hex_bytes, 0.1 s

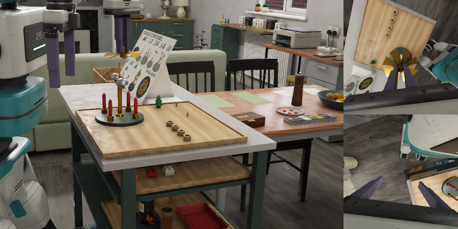R -269 234 1069, 0 100 0, 4 0 100, 128. L -163 223 1487, 1 100 0, -62 0 -78, 18. Camera 1357, 1 29 96, 100 -3 0

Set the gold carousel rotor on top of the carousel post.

8008008008008008000007AC7F0824800800800E69
